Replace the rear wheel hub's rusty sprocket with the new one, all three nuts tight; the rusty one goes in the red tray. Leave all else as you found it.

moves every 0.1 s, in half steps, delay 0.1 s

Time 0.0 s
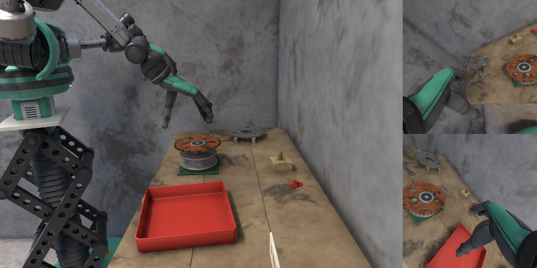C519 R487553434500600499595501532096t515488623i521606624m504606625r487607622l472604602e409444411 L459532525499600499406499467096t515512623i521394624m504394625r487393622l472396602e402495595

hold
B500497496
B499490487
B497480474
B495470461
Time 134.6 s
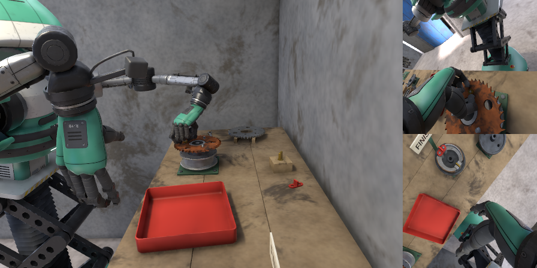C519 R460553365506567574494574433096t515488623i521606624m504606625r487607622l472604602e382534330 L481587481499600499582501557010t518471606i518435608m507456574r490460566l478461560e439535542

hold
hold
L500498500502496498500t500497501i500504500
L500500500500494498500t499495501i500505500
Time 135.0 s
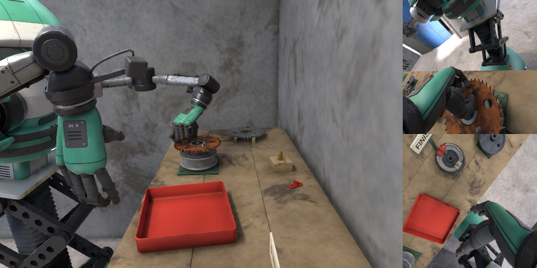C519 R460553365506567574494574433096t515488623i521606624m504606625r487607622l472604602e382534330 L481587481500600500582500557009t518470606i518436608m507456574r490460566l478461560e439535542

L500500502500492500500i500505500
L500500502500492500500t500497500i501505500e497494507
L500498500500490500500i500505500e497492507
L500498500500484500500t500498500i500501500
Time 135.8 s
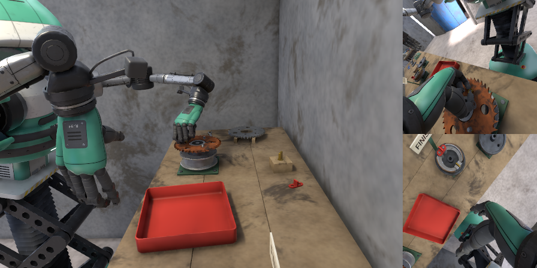C519 R460553365506567574494574433096t515488623i521606624m504606625r487607622l472604602e382534330 L482587481500600501557500582002t517466606i518442608m507456573r490460565l479461559e436534548

L501500506498384500500t501496498m500500497r500500497
L501500506498382500500t500496498i501507497m500500497r500500497l500500498e432480572
L499502504498390500500t500495498m500500497r500500497l500500498
L499502504500400500500i502508496m500500497r500500497l500500498
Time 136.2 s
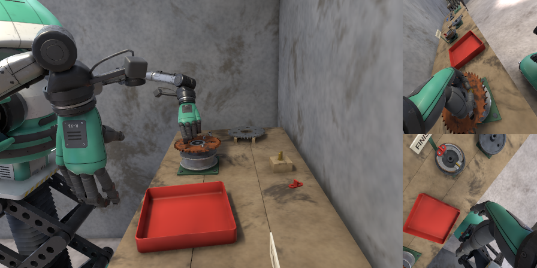C519 R460553365506567574494574433096t515488623i521606624m504606625r487607622l472604602e382535330 L482587482499600501473499596002t518466605i518442608m507456569r490460561l479460556e422530566

L497502503500408500500t500494498m500500497r500500497l500499498
L497502503500412500500m500500497l500499498
L496504501500412500500i501509495m500500497r500499498l500499498
L496504501502406500500m500500497l500499498
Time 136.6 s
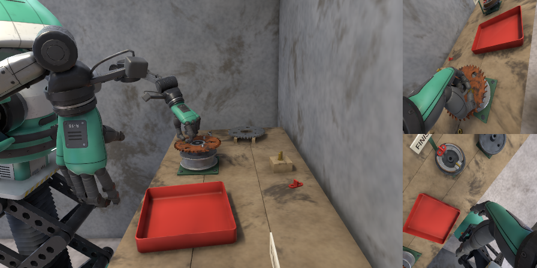C519 R460553365506567574494574433096t515488623i521606624m504606625r487607622l472604602e382535330 L482586482499600500422499562002t518466606i519442608m507456565r490460558l478459553e418527568

L496502501502398500500
L496502501502390498500m500499499r499499499l500499498
L496502501502384498500e563488433
L496502499502382500500
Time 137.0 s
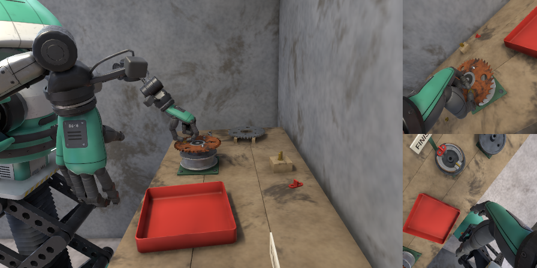C519 R460553365506567574494574433096t515488623i521606624m504606625r487607622l472604602e382535330 L481586482500600499400499493002t518466606i518442608m507455563r490459557l478458551e426525560

L496502499502380500500r500499499e569490405
L497502497502380500500
L497502497502380500500e551476397
L497502497502382502500e536450396
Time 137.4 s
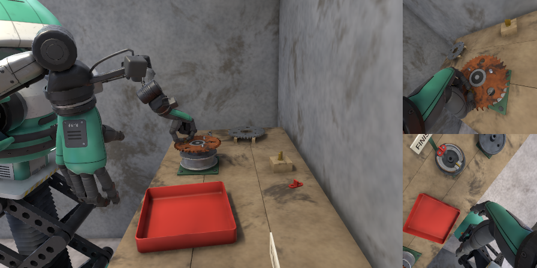C519 R460553365506567574494574433096t515488623i521606624m504606625r487607622l472604602e382535330 L481586482500600499438499422002t517466606i518442608m507455563r490458556l478458551e438523542

L498500498502382502500e522432397
L498500498502390502500e513444409
Re500502500 L500500498502406500500e504456423
L500500498502436500500e499470449
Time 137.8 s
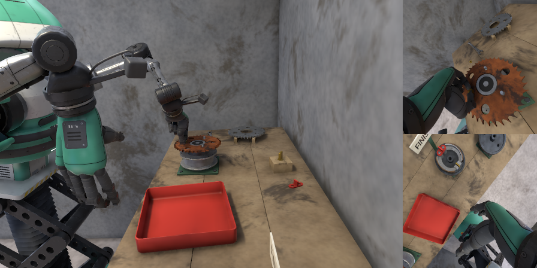C519 R460553365506567574494574433096t515488623i521606624m504606625r487607622l472604602e382535330 L480586481500600500508500400002t518466606i518442608m507455563r490458556l478458550e441512524

Re500492500 L500500500500468500500
hold
hold
hold
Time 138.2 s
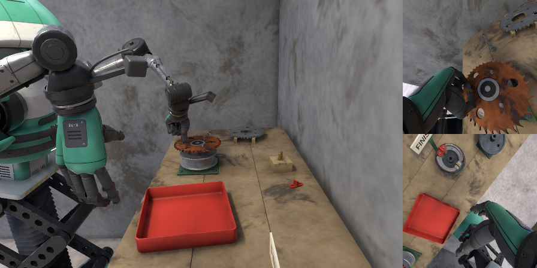C519 R460553365506567574494574433096t515488623i521606624m504606625r487607622l472604602e382534330 L480586481500600500522500402002t517466606i518442608m507455563r490458556l478458550e441510521

L502500500502504500500t500496498i501507496r500499500
L500500500502508500500t500499500i500502499
L500500502500526500500t500501500i500499500r500501500
L500502502500548500500t500502500r500501500
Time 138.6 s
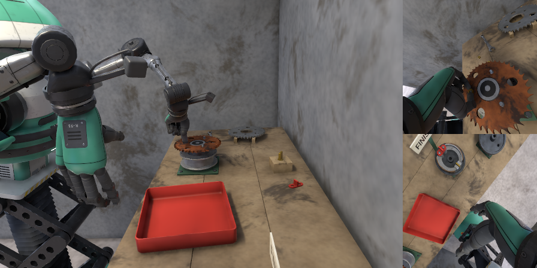C519 R460553365506567574494574433096t515488623i521606624m504606625r487607622l472604602e381534330 L480586481500600500514500401003t518466606i518442608m507455563r490457556l478458550e441509522

L501502504500580500500t500503500i500497500e485476532
L501500504500606500500t500503500i500497500
L501498504500620502500t500505502i499494500m500500502r500500501l500501501e468470569
L501500504500622502500t500503501m500501505r500502503l501503503
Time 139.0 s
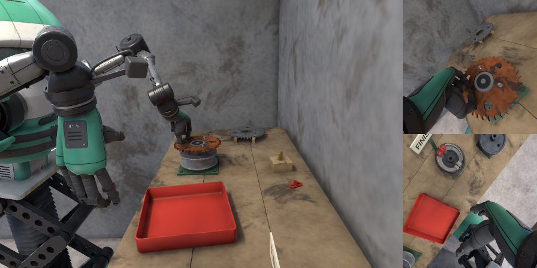C519 R460553365506567574494574433096t515488623i521606624m504606625r487607622l472604602e381534330 L481586482500600500449500414009t518470606i518438608m507455564r490458556l478458551e436504531

L502500502500622500500t500501500m500500506r500501506l500501504e455488592
L502502502500622500500t500499499m499500506l500501503e452522609
L502500500498622500500i500500499m499500505r500500503l501500505
L502500500498620500500m500501504r500500502l501501504e445564611
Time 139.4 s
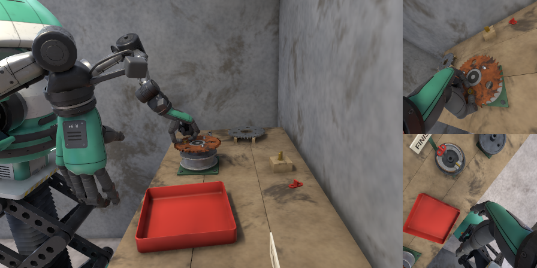C519 R460553365506567574494574433096t515488623i521606624m504606625r487607622l472604602e381534330 L481587482499600501402499482011t518471606i517435608m506456571r490459562l478460555e427507552

L504498501498610500500m500501503r500500502l501500504
L504500501498600500500r500500502l500500502
L504500501498592500500r500500502
L502500500498584500500r500500502e480514523
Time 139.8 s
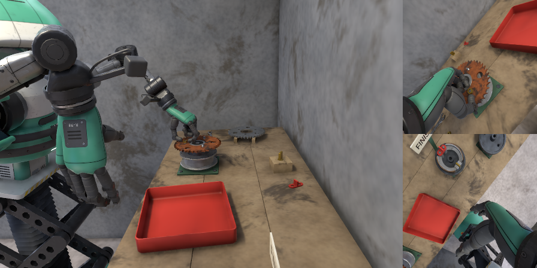C519 R460553365506567574494574433096t515488623i521606624m504606625r487607622l472604602e381534330 L481587482499600501415499552010t518471606i517435608m506457574r490460565l479461559e419515565

L504500499498580500500e495526513
Re500502500 L504498499498580500500e506556509
L502500500498584500500e515578505
L502500500498590500500e526580490
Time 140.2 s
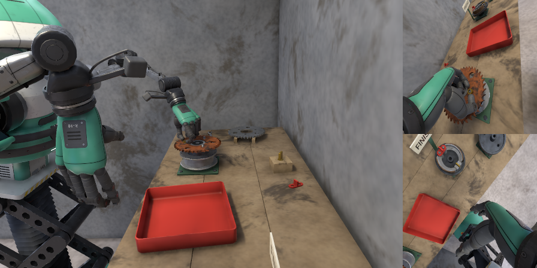C519 R460553365506567574494574433096t515488623i521606624m504606625r487607622l472604602e381534330 L482587482500600501456499590010t518471606i517435608m506457574r490460566l479461559e420525567

L502500498498600500500
L499500496500612500500
L499498496500620498500
L497498497500622500500
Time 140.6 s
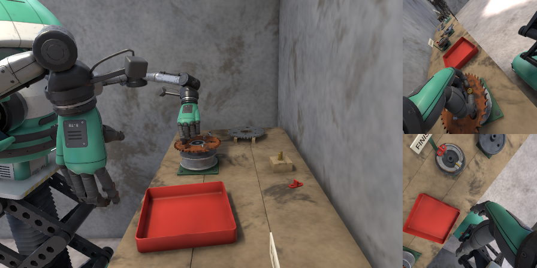C519 R460553365506567574494574433096t515488623i521606624m504606625r487607622l472604602e382534330 L482587482500600500518500598010t518471606i517435608m506457574r490460566l479461559e426533561

L497498497500612500500
L498498498502594500500e546494420
L500500500502562500500
L500498500502528500500
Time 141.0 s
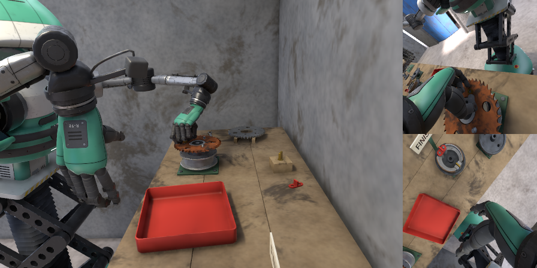C519 R460553365506567574494574433096t515488623i521606624m504606625r487607622l472604602e381534330 L481587481499600499581501559010t518471606i517435608m506457574r490460566l479461559e439535542

Le505492493
hold
hold
L500498500
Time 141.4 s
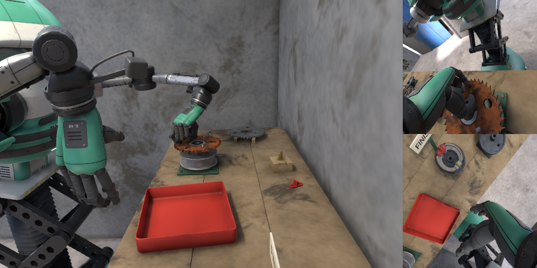C519 R460553365506567574494574433096t515488623i521606624m504606625r487607622l472604602e382534330 L481587481499600500582501557010t518471606i517435608m506457574r490460566l479461559e439534542

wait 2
L500500500500498500500t500495500i501505500
L500500500500492500500
L500500500500490500500
L500500500500492498500i500505500
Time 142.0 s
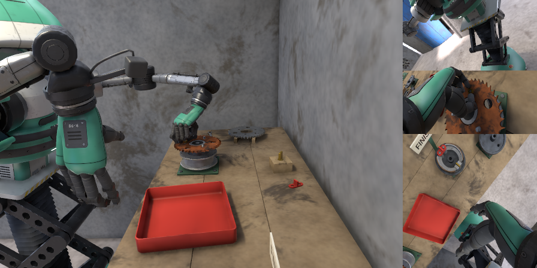C519 R460553365506567574494574433096t515488623i521606624m504606625r487607622l472604602e382534330 L481587481499600500581501559004t518467606i518439608m506457574r490460566l479461559e439534542

L500500500500492500500t500499500i500505500
L500498500500488500500t500504500i500505500
L500500502500472500500t500501499i500501499
L500500502500450500500t501497498i501504497m500500498r500500498l500500498
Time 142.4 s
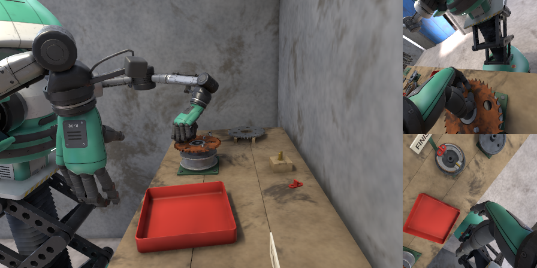C519 R460553365506567574494574433096t515488623i521606624m504606625r487607622l472604602e382534330 L481587481500600500576500565003t518468606i518442609m506457574r490460566l479461559e438534545

L503500503500424500500t501493497i502506496m500500497r500500497l501500497e459496564
L503500503500400500500i501506496m500500497r500500497
L501500504500386500500t500493497i501508496m500500497r500500497l501499498e436484582
L499500506498380500500m500500497r500500497l500500498
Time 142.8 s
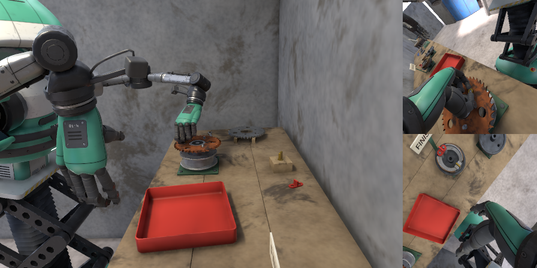C519 R460553365506567574494574433096t515488623i521606624m504606625r487607622l472604602e381534330 L482587481500600501529499596002t518466605i519442608m506457571r490460563l479461556e429532559

L499500504498388498500m500500497l500500498
L498502502498398498500t500494498m500500497r500500497l500500498
L498502502500406500500m500500497l500499498e470474523
L498502502500410500500
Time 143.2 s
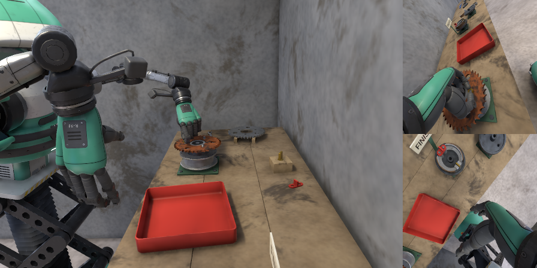C519 R460553365506567574494574433096t515488623i521606624m504606625r487607622l472604602e382534330 L482586482500600500456500590001t518466605i518442608m506457567r490460560l479460554e419528568

L496502501500412500500i502509495m500500497r500499498l500499498
L496502501500408500500
L496502501500400500500
L496502501500394500500m500499499r499499499l500499499
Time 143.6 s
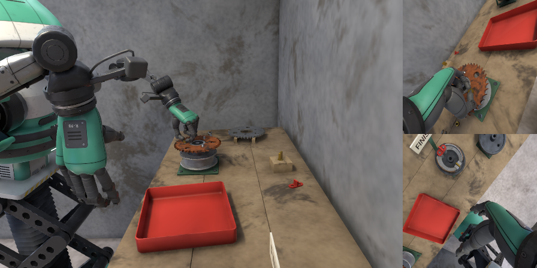C519 R460553365506567574494574433096t515488623i521606624m504606625r487607622l472604602e382534330 L482586482499600500411499546001t518466605i519442608m506457564r490459557l478459552e420526567

L496502499502388500500
L496502499502384500500
L498502498502380500500m500499500r500499499e570488409
L498500498502380500500
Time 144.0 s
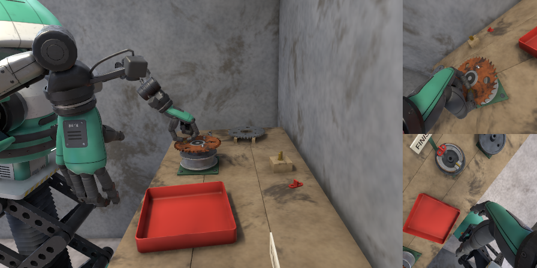C519 R460553365506567574494574433096t515488623i521606624m504606625r487607622l472604602e382534330 L481586482499600499404499471002t518466606i519442608m506456563r490458557l478458551e432524553

L497500497504380499500e556486400
L497502497502380500500e542462394
L497502497502382500500e528442395
L497500497502386500500e515438402
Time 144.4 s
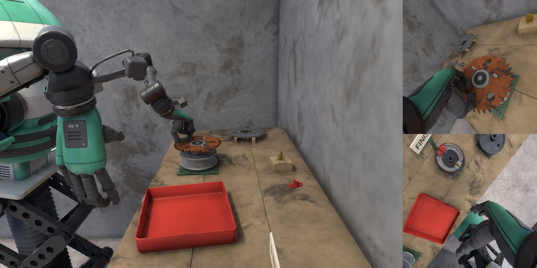C519 R460553365506567574494574433096t515488623i521606624m504606625r487607622l472604602e381534330 L481586482500600499457499410002t518466606i519442608m506455563r490458556l478458551e440517534

Re500504500 L500500498502400502500e506450417
L500500498500422500500e503470440
L500500500500456500500
hold
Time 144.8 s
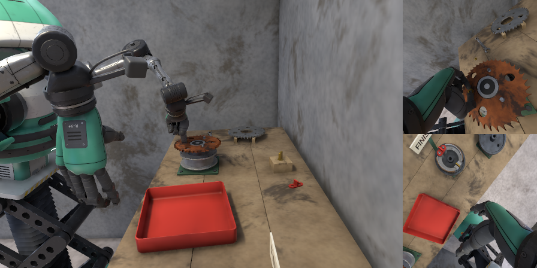C519 R460553365506567574494574433096t515488623i521606624m504606625r487607622l472604602e381534330 L480586481500600500519500402002t518466606i519442608m506455563r490458556l478458551e441511522

hold
hold
Li501508495
L500500500500502500500t500497499i500504498
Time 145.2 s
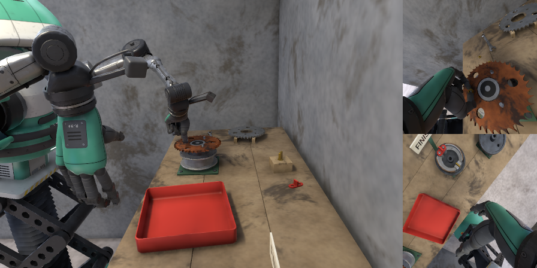C519 R460553365506567574494574433096t515488623i521606624m504606625r487607622l472604602e381534330 L480586481500600500521500402002t518466606i519442608m506455563r490458556l478458551e441511521

L500500500500508500500t500501500i501500500
L500500502500526500500i500499500
L500500502500548500500t500502500i500498500
L500500502500580500500t500503500i500497500e484474530
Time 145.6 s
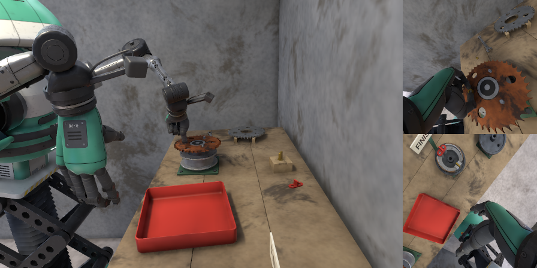C519 R460553365506567574494574433096t515488623i521606624m504606625r487607622l472604602e381534330 L480586481500600500504500400004t518467606i519441608m506455563r490458556l478458551e441510523

L501500504500606500500t500504500i500495500m500500501r500500501l500500501
L501500504502618500500i499495500m500501504r500501502l500502502
L503498503500620500500t500501501m500501507r500502506l500501503e462480580
L502500502500622500500m500501507r500501504l501502505
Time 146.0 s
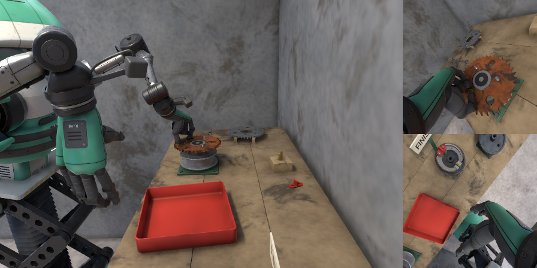C519 R460553365506567574494574433096t515488623i521606624m504606625r487607622l472604602e382535330 L481586482500600500432500426010t518471606i518436608m506456567r490459559l478459553e435505536

L502500502500622500500m500500506r500501503l501501503
L500502500500622500500m500500504r500500502e445536613
L502500502498620502500m500500503r500500502l500500502
L502500502498610500500r500500502
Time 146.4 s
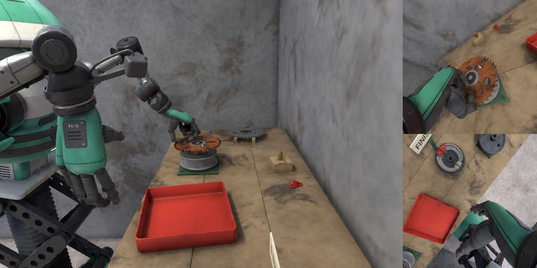C519 R460553365506567574494574433096t515488623i521606624m504606625r487607622l472604602e382535330 L481586482500600501400500492010t518470607i518435608m506456573r490459562l479460556e427507552

L504500501498600500500r500500502e457528557
L504502499498592500500r500500502l500500502
L506498499498586500500r500500502
L504500499498580500500e498544517
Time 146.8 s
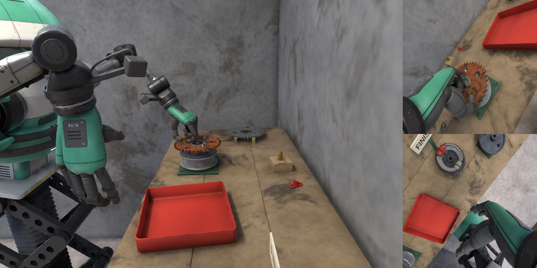C519 R460553365506567574494574433096t515488623i521606624m504606625r487607622l472604602e382534330 L482586482500600501423499564010t518470607i518435608m506456574r490459565l478460559e418514565

Re500502500 L504498499498580500500l501500501e507564513
L502500500498584500500e515576505
L502500498498590500500e526574490
L500500498500600500500
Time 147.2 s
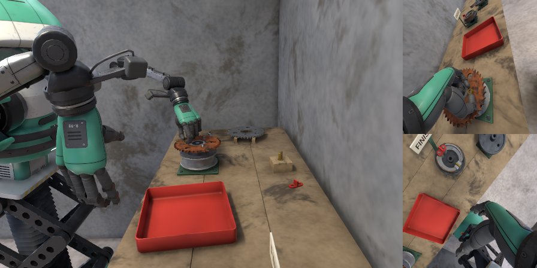C519 R460553365506567574494574433096t515488623i521606624m504606625r487607622l472604602e382534330 L482586482500600501470499596010t518470607i518435608m506456574r490459566l479461560e421528566

L500502498500612500500
L499498496500620500500
L497500497500622500500
L497498497500612500500e560504411
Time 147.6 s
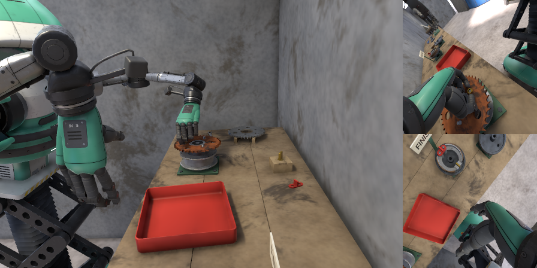C519 R460553365506567574494574433096t515488623i521606624m504606625r487607622l472604602e382535330 L482587481500600500539500592010t518470607i518435608m506456574r490459566l479461560e430533557

L500498498500594500500
L500498500502562500500
L500500500502528500500
hold
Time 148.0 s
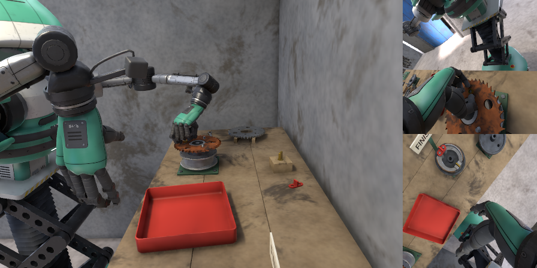C519 R460553365506567574494574433096t515488623i521606624m504606625r487607622l472604602e382535330 L481587481499600499582501557010t518470607i518435608m506456574r490459566l479461560e439534542

hold
L498498500502500500500
L500498500t500497500i501504500
L500500500502494500500t500495500i501506500
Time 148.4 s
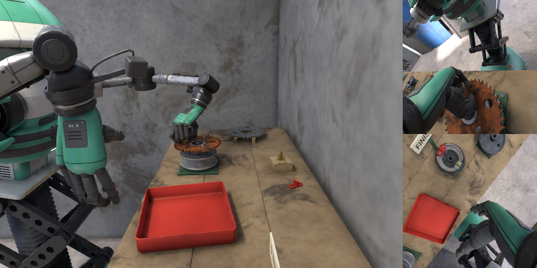C519 R460553365506567574494574433096t515488623i521606624m504606625r487607622l472604602e382535330 L481587481499600500583501556010t518470607i518435608m506456574r490459566l479461560e439534542

L500500502500488500500
L498500502500490500500i500506500
L500500500500492500500t500503500i500506500
L500500500500490500500t500503499i500501499
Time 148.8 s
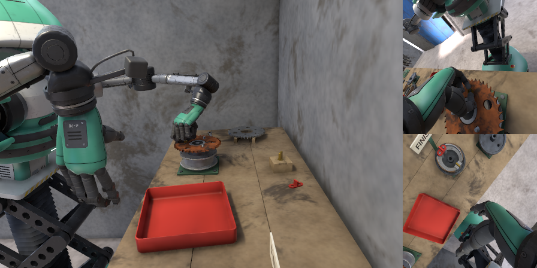C519 R460553365506567574494574433096t515488623i521606624m504606625r487607622l472604602e382535330 L481587481499600500579500562002t518467607i518442609m506456574r490459566l479461560e439534543

L500500502500482500500t500499498i501503497m500500499r500500499l500500499
L502500502500462500500t500494497i501505495m500500497r500500497l500500497e479494535
L502500502500438500500t500493497i501507496
L503500503500410498500t501494498i502508496m500500497r500500497l501500497
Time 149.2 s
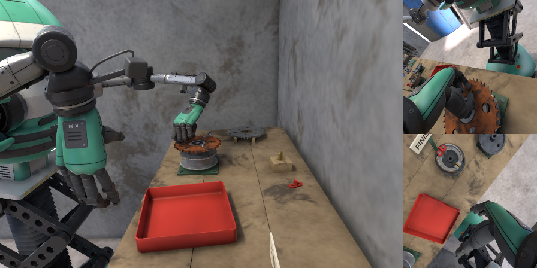C519 R460553365506567574494574433096t515488623i521606624m504606625r487607622l472604602e382535330 L482587481500600501561500579002t518466605i518442608m506456572r490460563l479460557e436534549

L501500504500392498500m500500497r500500497l501499498e438490583
L501500504498382500500m500500497l501499498
L499502504498384500500m500500497r500500497l500500498
L499502504498392500500m500500497l500500498e446476551
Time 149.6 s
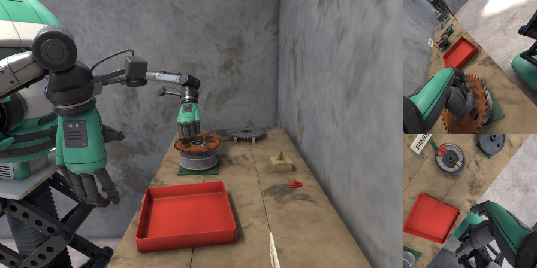C519 R460553365506567574494574433096t515488623i521606624m504606625r487607622l472604602e382535330 L482586481500600501498499600002t518466605i520442608m506456568r490459561l479460555e427532561

L497502503498402500500m500500497r500499497l500500498
L497502503498408500500
L496504501500412500500m500500497r500499498l500499498
L496504501502412500500
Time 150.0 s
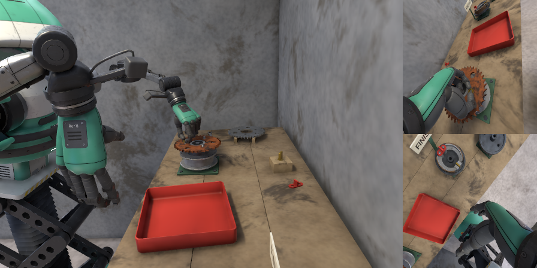C519 R460553365506567574494574433096t515488623i521606624m504606625r487607622l472604602e382535330 L482586482499600500430500572002t518466605i520442608m506456565r490459558l479459552e418527568

L496502501502406500500
L496502499500398500500m500499499r499499499l500499499
L496502499500390500500
L496502499502384498500
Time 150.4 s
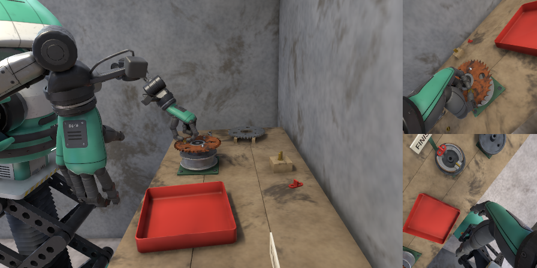C519 R460553365506567574494574433096t515488623i521606624m504606625r487607622l472604602e382535330 L482586482499600499401499511002t518466605i520442608m506455563r490458556l478458551e424525563

L496502499502382500500e571488413
L497502497502380500500
L497500497502380500500e560494403
L497502497502382500500e549476397
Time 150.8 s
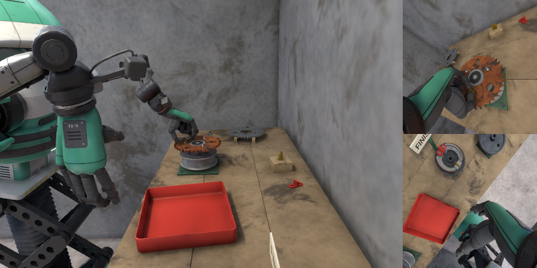C519 R460553365506567574494574433096t515488623i521606624m504606625r487607622l472604602e382535330 L481586482500600499425499434002t518466605i520442608m506455563r490458556l478458551e436524546

L497502497502382502500e534450396
L497502497502380502500e522436395
Re500502500 L500500498502392500500e510442408
Re500504500 L500500498502410500500e503458430
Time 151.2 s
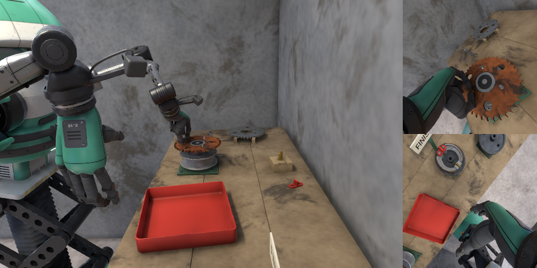C519 R460553365506567574494574433096t515488623i521606624m504606625r487607622l472604602e382535330 L480586481500600500486500401002t518466605i520442608m506455563r490458556l478458551e441516531

L502500500500440500500
L502500500500470500500
hold
hold
